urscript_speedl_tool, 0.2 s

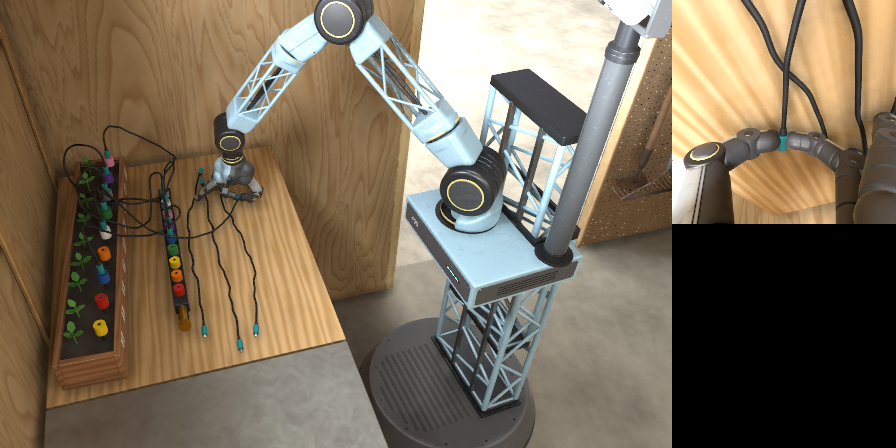R -277 1189 1470, -2 98 20, -98 -6 20, 5, tips 0 -16 156, 30 117 163, 0 12 159, -30 102 173. Base. Camera 2073, 1 66 75, 100 -2 0

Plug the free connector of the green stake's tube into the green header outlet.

speedl(in_tool([-0.003, -0.001, -0.007, 0.00, 0.00, 0.00]), a=5)
rq_move(255)
set_thumb([0.000, 0.000, 0.000])
set_index([0.000, 0.000, 0.000])
set_middle([0.000, 0.000, 0.000])
set_ring([0.000, -0.013, 0.003])
set_base([0.000, 0.000, 0.00])
